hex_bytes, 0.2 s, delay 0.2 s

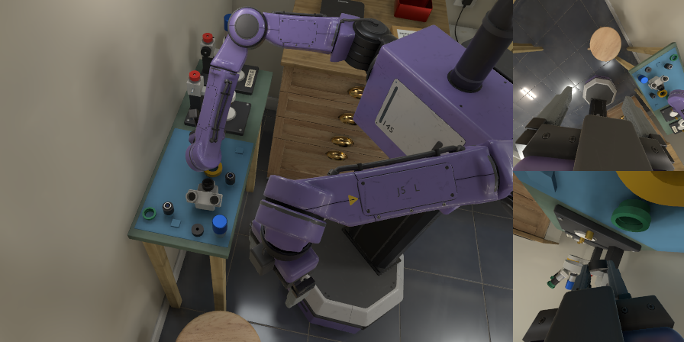R -85 925 798, 1 39 92, -85 49 -20, 33. L 69 607 216, 0 100 0, -53 0 85, 94. Camera 1012, 5 83 55, 100 -6 0

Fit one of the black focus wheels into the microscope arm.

79980E8237C670F680C25800800800800800800000
